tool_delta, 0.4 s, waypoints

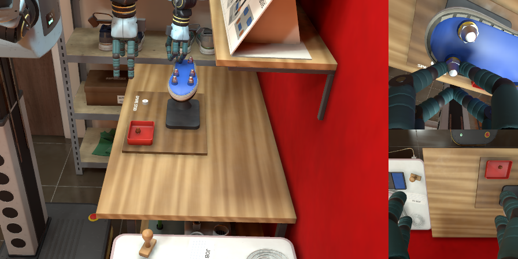R -159 522 1061, 0 100 0, -2 0 100, 112, tips 19 -66 131, 19 66 131, -19 66 131, -19 -66 131. L -41 705 1490, -13 99 -5, 37 0 -93, 10, tips 19 13 130, 19 -14 131, -19 -5 127, -19 6 127. Base. Camera 940, 3 57 82, 100 -5 0

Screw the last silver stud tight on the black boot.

R500500500500500500500 L507486499514500602490t500482492i500526486m500518490r500483490 B500500500
